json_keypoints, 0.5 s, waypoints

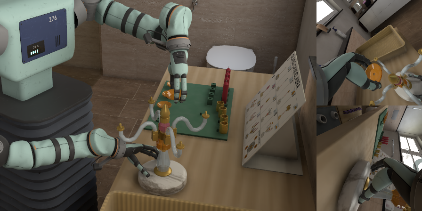R 468 35 36, 80 14 -59, -11 99 8, 79, tips 2 -6 103, 13 87 104, 3 85 105. L 537 41 310, -4 3 -100, -72 69 5, 51, tips 13 -6 105, 21 -70 105, 6 -70 105. Base. Camera 1036 -834 818, -47 74 -48, 84 55 2
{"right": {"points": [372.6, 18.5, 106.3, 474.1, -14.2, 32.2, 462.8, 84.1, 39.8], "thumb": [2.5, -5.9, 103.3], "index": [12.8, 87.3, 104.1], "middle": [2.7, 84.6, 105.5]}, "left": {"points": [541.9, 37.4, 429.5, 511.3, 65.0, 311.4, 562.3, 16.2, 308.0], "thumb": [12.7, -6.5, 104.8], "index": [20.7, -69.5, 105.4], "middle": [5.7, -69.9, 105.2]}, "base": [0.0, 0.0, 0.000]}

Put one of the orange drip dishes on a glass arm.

{"right": {"points": [374.2, 17.5, 100.5, 475.0, -15.3, 25.8, 463.9, 82.2, 32.8], "thumb": [12.5, -6.2, 104.5], "index": [17.8, 85.5, 105.1], "middle": [3.1, 84.4, 105.4]}, "left": {"points": [610.1, -46.8, 416.4, 590.1, -19.5, 297.9, 621.2, -65.9, 295.2], "thumb": [13.7, -21.6, 103.8], "index": [19.9, -62.0, 104.7], "middle": [5.6, -62.5, 104.1]}, "base": [0.1, -0.1, 0.000]}
